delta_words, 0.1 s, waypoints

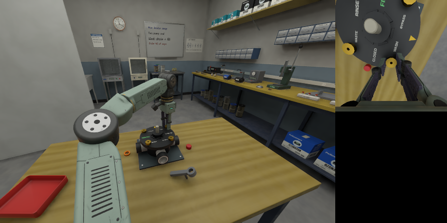R -3 352 565, 0 100 0, -50 0 87, 24. Base. Camera 469, 0 43 90, 100 0 0

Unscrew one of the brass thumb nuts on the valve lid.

R left 1 up 1 ccw 7 close 5 B500499500
